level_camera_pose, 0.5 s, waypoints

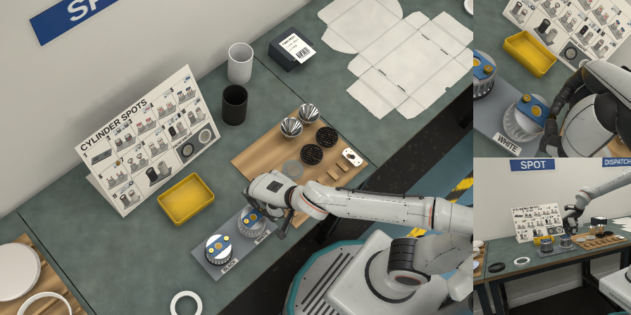R 135 1482 566, -1 100 -2, -74 0 67, 0, tips 24 51 154, 26 81 156, 9 63 92, -15 60 82, -31 58 74. Base. Camera 1566, 4 89 45, 100 -4 0
R534870392499600498426500567000t500500500i500500500m500500500r500500500l500500500 B500500500

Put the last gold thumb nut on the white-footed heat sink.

R534871391499600499488500599000t500503499i501497499l501500500
